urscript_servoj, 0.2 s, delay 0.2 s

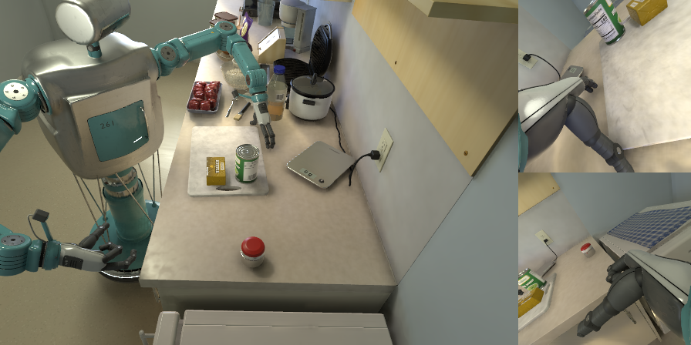R joints 67 59 -60 81 -45 47 -168, 583 -234 66, -18 91 -37, 98 14 -13, 66, tips 16 -20 120, 21 42 64, 4 80 125. L joints 56 98 -58 118 89 -40 1, 434 416 0, 0 0 -100, -93 36 0, 96, tips 15 36 106, 21 -130 107, 4 -130 108. Torso joints 248. Camera 1127 -384 760, -48 57 -67, 72 69 7
servoj([1.1769, 1.0327, -1.0423, 1.4052, -0.7928, 0.8246, -2.9248]) # right
rq_move(79) # right
set_thumb([0.016, -0.020, 0.120]) # right
set_index([0.021, 0.042, 0.064]) # right
set_middle([0.004, 0.080, 0.125]) # right
servoj([0.9783, 1.7153, -1.0181, 2.0642, 1.5562, -0.6915, 0.0105]) # left
rq_move(0) # left
set_thumb([0.015, 0.036, 0.106]) # left
set_index([0.021, -0.130, 0.107]) # left
set_middle([0.004, -0.130, 0.108]) # left
set_torso([0.248])

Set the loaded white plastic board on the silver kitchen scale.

servoj([1.1815, 1.0326, -1.0454, 1.4073, -0.7984, 0.8246, -2.9168]) # right
set_index([0.021, 0.041, 0.064]) # right
servoj([0.9612, 1.7062, -1.0346, 2.0567, 1.5322, -0.6626, 0.0159]) # left
set_middle([0.004, -0.131, 0.108]) # left
